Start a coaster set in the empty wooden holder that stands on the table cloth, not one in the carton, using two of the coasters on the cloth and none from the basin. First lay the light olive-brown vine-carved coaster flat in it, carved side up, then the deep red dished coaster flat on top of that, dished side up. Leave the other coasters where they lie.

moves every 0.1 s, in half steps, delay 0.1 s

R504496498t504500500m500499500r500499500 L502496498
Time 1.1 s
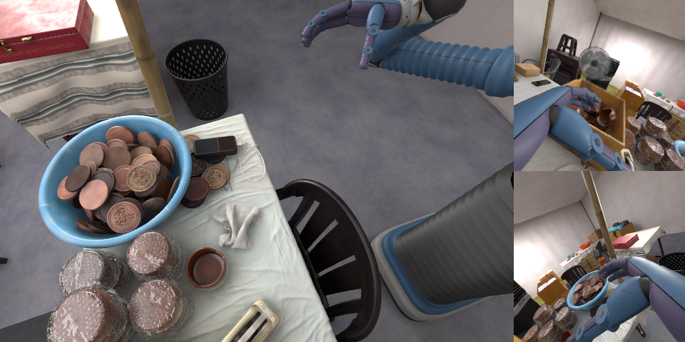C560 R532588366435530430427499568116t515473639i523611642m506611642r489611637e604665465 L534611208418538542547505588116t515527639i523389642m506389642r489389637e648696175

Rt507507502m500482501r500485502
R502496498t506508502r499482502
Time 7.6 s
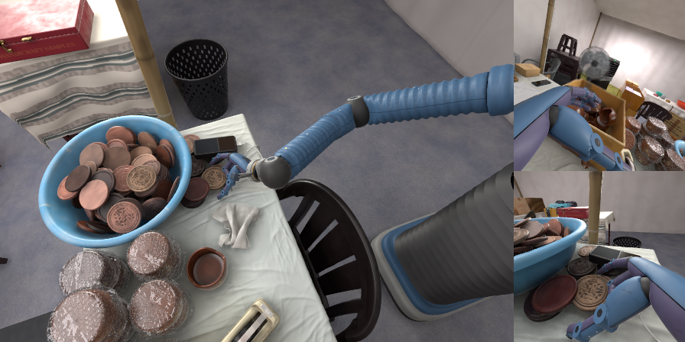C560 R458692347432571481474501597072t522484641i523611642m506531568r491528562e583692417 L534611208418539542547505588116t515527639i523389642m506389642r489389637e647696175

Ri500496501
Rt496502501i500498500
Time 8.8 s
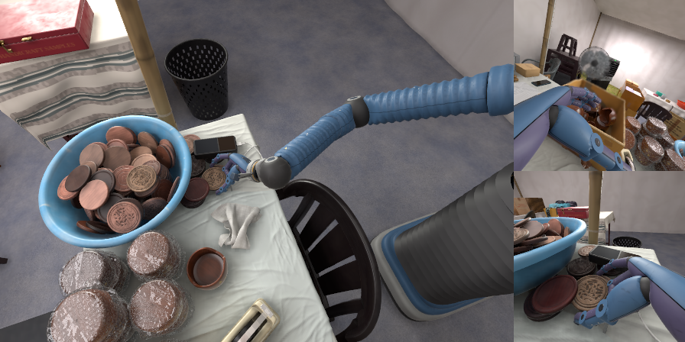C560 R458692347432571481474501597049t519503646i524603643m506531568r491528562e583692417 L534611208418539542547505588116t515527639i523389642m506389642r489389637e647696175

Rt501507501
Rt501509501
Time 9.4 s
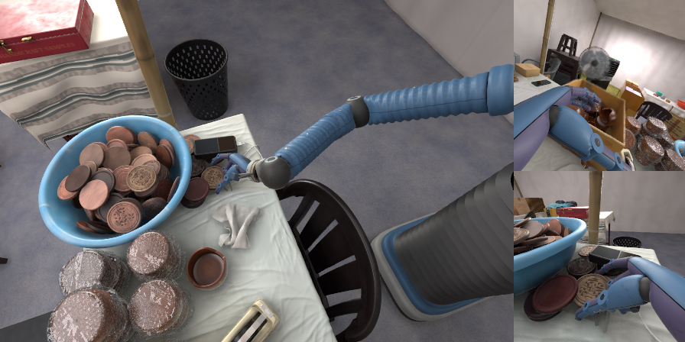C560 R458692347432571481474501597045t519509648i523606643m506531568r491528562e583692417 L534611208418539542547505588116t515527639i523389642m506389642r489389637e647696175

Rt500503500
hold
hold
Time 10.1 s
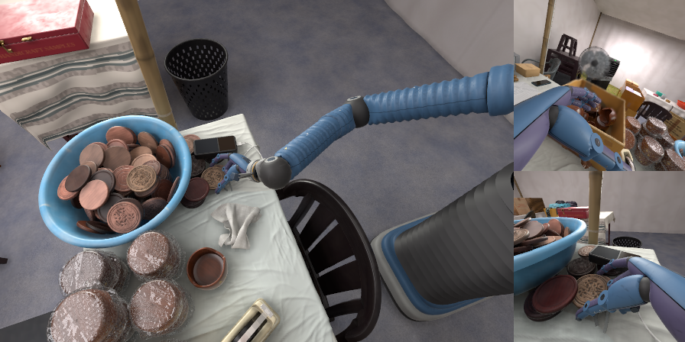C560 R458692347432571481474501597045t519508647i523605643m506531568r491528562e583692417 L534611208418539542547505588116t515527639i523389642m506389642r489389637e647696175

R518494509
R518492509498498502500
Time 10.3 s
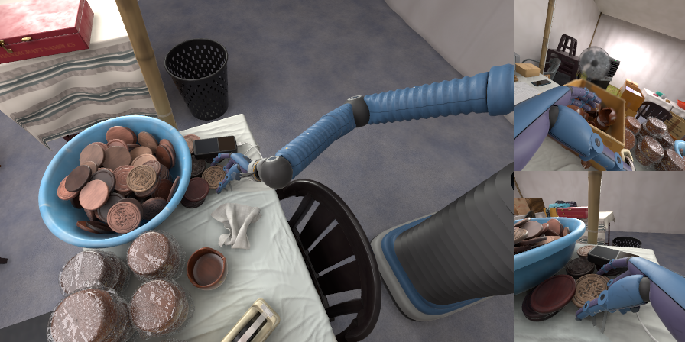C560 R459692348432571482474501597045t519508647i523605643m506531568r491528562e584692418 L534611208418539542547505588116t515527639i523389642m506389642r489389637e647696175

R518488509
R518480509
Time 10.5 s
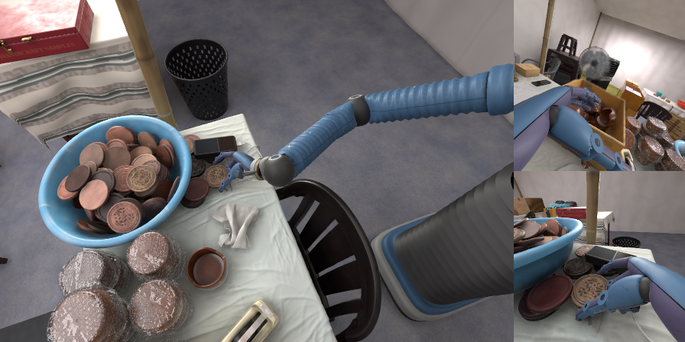C560 R461692349432571481474501597045t519508647i523605643m506531568r491528562e585693419 L534611208418539542547505588116t515527639i523389642m506389642r489389637e647696175

R520466507e497490510
R518456503502498500500e493484510
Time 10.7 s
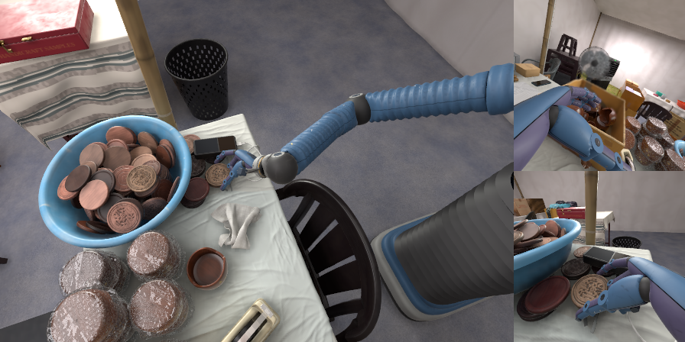C560 R462690349432570480473501596045t519508647i523605643m506531568r491528562e586693421 L534611208418539542547505588116t515527639i523389642m506389642r489389637e647696175

R516448493502490500500e493484512
R515448483502480500500e495484514
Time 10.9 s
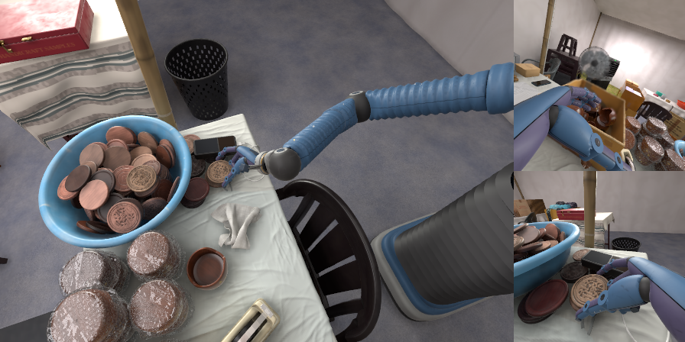C560 R464686350432570480473501596045t519508647i523605643m506531568r491528562e585691422 L534611208418539542547505588116t515527639i523389642m506389642r489389637e647696175

R512450471504466502500e497480522
R506452458504456502500e499478526
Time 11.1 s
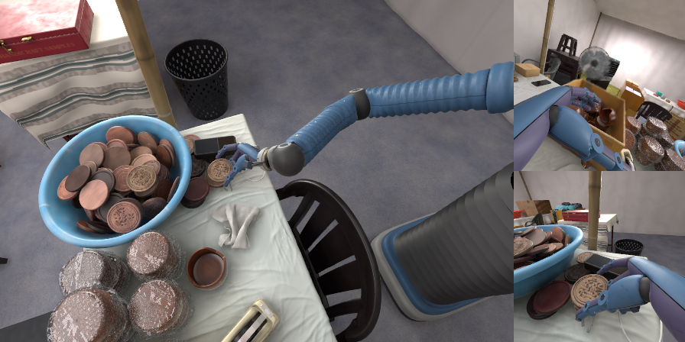C560 R466682348433571476467500594045t519508647i523605643m506531568r491528562e585689424 L534611208418539542547505588116t515527639i523389642m506389642r489389637e647696175

R501464452504448502500e501480526
R495476454502446502500e503480526
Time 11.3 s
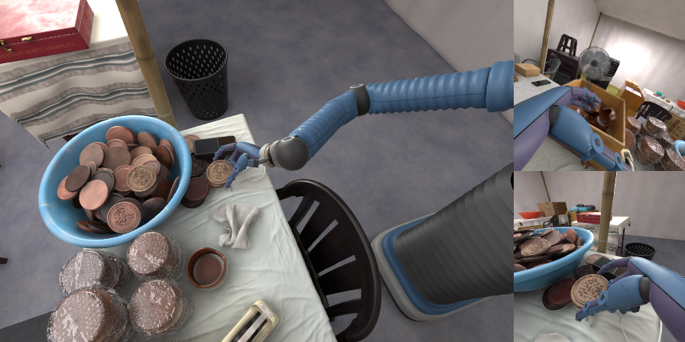C560 R466677344437571468453498588045t519508647i523605643m506531568r491528562e585687427 L534611208418539542547505588116t515527639i523389642m506389642r489389637e647696175

R491486453502444502500e505482526
R488490455502444504500e501480522
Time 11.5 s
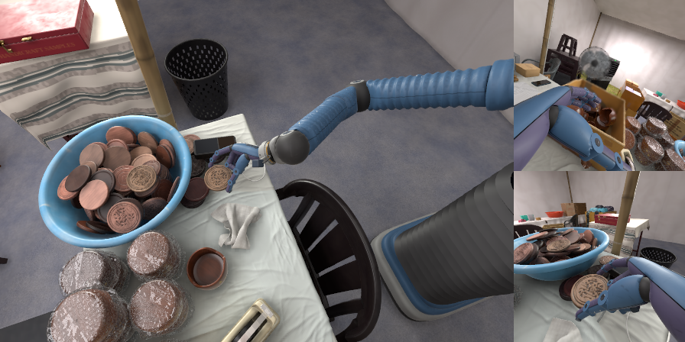C560 R466675338444571457437497577045t519508647i523605643m506531568r491528562e585684430 L534611208418539542547505588116t515527639i523389642m506389642r489389637e647696175

R487494453500444504500e497480516
R487494453500444502500
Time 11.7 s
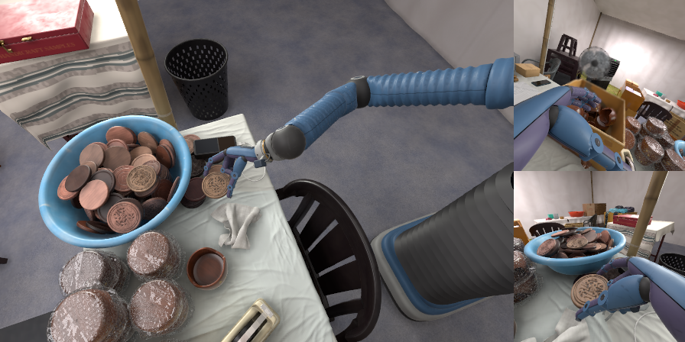C560 R465674333453571448423496563045t519508647i523605643m506531568r491528562e585682433 L534611208418539542547505588116t515527639i523389642m506389642r489389637e647696175

R485492453500444504500
R485492451500444504500
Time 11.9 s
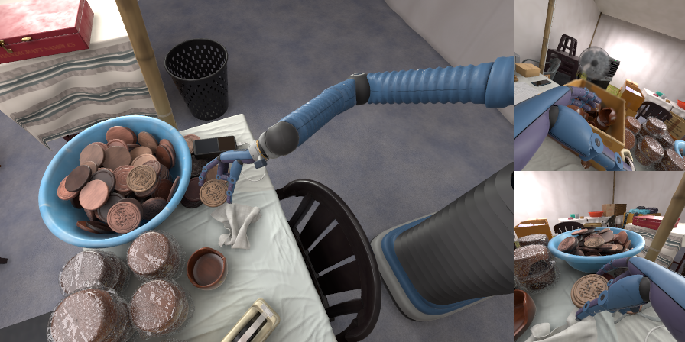C560 R464674327464571439412495547045t519508647i523605643m506531568r491528562e584679434 L534611208418539542547505588116t515527639i523389642m506389642r489389637e647696175

R485492451500446504500
R485490451500448504500
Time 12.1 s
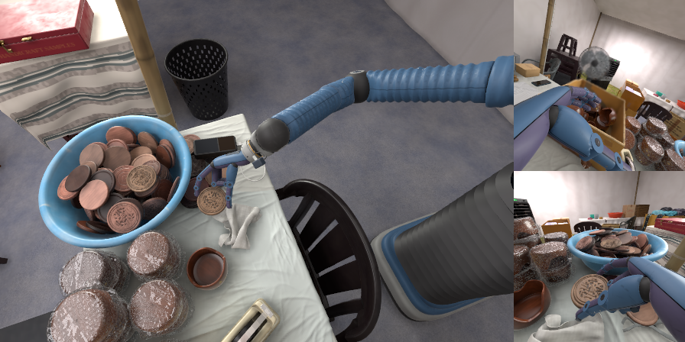C560 R463674322476571434404494528045t519508647i523605643m506531568r491528562e582677433 L534611208418539542547505588116t515527639i523389642m506389642r489389637e647696175

R486492457498454504500
R488492465498464504500
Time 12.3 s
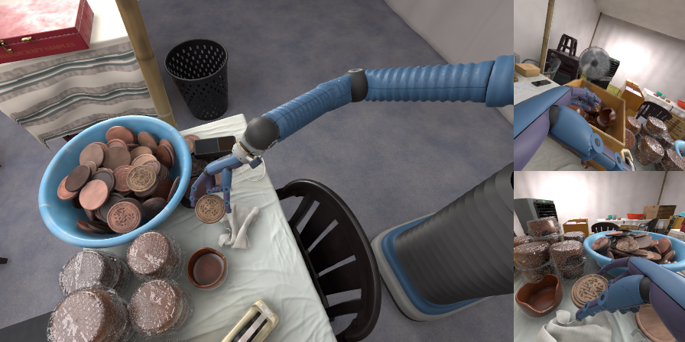C560 R462673317488571431401493510045t519508647i523605643m506531568r491528562e579674431 L534611208418539542547505588116t515527639i523389642m506389642r489389637e647696175

R493494480500478502500
hold
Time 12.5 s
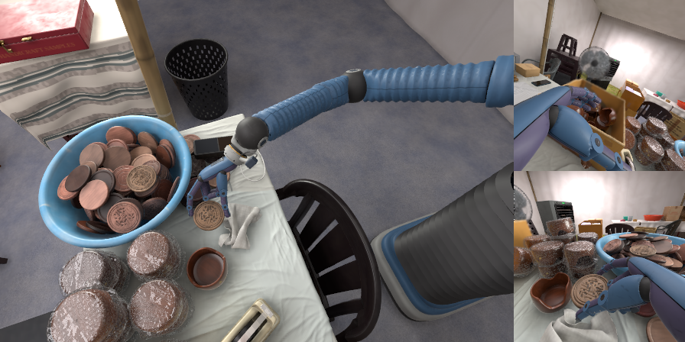C560 R461673313497570429400491496045t519508647i523605643m506531568r491528562e577672429 L534611208418539542547505588116t515527639i523389642m506389642r489389637e647696175

hold
hold
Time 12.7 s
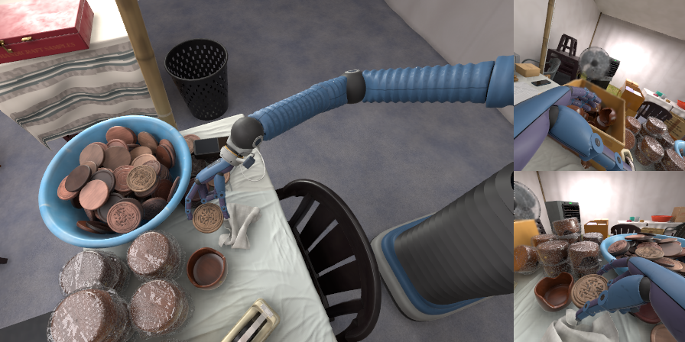C560 R460673312499571429401491492045t519508647i523605643m506531568r491528562e576672428 L534611208418539542547505588116t515527639i523389642m506389642r489389637e647696175

hold
hold
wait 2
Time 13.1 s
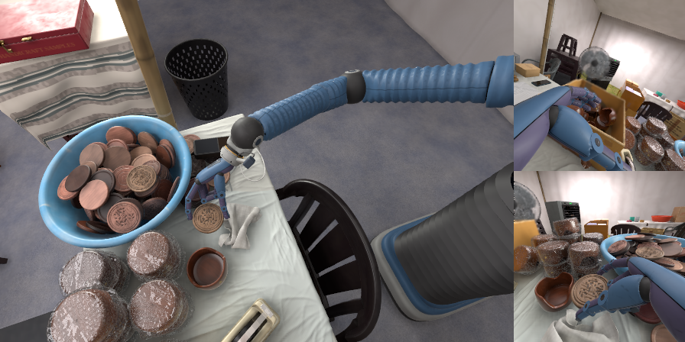C560 R460673312499570429401491492045t519508647i523605643m506531568r491528562e576672428 L534611208418539542547505588116t515527639i523389642m506389642r489389637e647696175

hold
R499490480510486503500
R494486458522472507500
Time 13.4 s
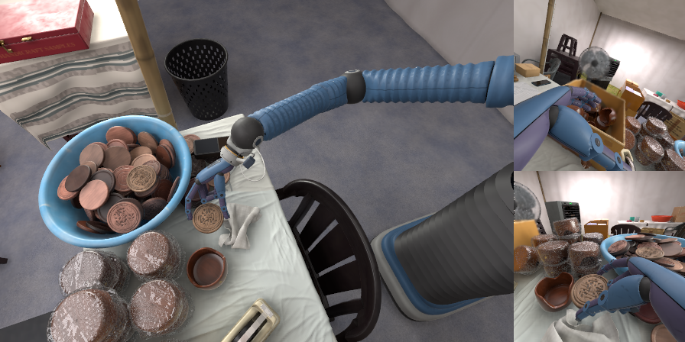C560 R460673312500571430401491491045t519508647i523605643m506531568r491528562e576672428 L534611208418539542547505588116t515527639i523389642m506389642r489389637e647696175

R493482444530464510500e450458435
R493486442533462512500e448454429
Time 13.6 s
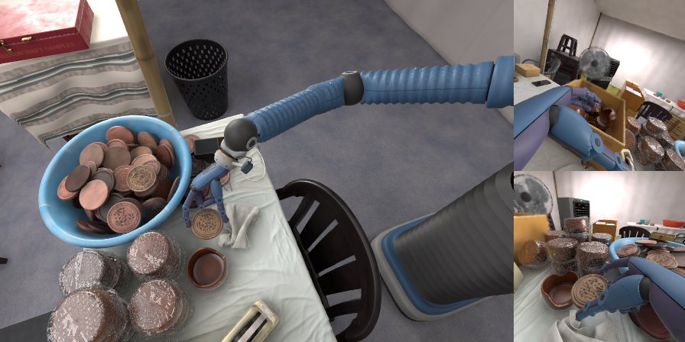C560 R460672307506577437403490479045t519508647i523605643m506531568r491528562e572669423 L534611208418539541547505588116t515527639i523389642m506389642r489389637e647696175

R493482440533460516500 L504496498
R495484438531460520500
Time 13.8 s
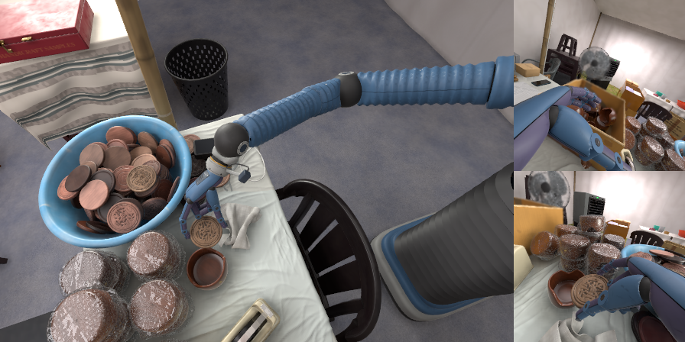C560 R459671302510584448407489464045t519508647i523605643m506531568r491528562e567664417 L534611208418539542547505588116t515527639i523389642m506389642r489389637e647696175

R495484438529460522500
R497484438529460524500
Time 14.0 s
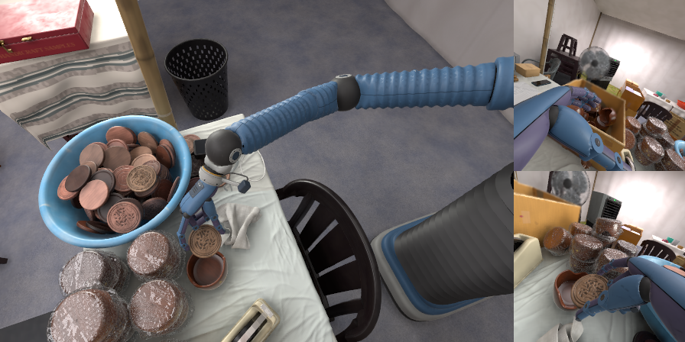C560 R458671296511590459415487449045t519508647i523605643m506531568r491528562e563660409 L534611208418539542547505588116t515527639i523389642m506389642r489389637e647696175

R499488440527462524500 L502498500
R501494446523466525500
